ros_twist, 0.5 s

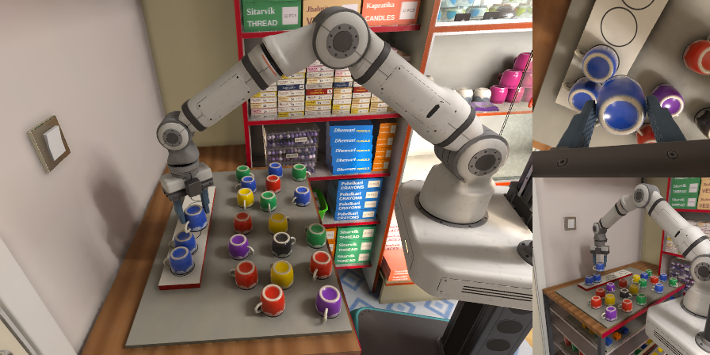R 691 143 959, -1 0 -100, -67 -74 0, 55. Base. Camera 366 706 1441, 20 -83 -53, -98 -21 -4

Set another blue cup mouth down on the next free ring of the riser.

twist: {linear: {x: 0.088, y: -0.102, z: -0.054}, angular: {x: 0.00, y: 0.00, z: -1.39}}
gripper: {position: 0.044}
cmd_vel: {linear: {x: 0.000, y: 0.000}, angular: {z: 0.000}}
